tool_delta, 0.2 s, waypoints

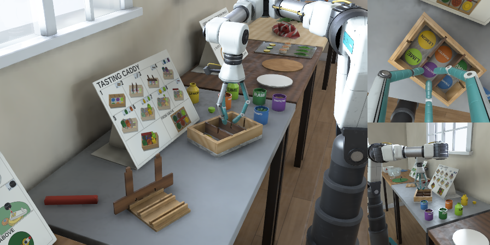R 153 600 1250, -2 100 0, 65 1 76, 26, tips 0 -19 199, 16 10 199, -17 10 199. Base. Camera 693, 0 44 90, 100 0 0

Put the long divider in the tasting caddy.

R503431468500499474501t500500500i500500500m500500500 B500500500
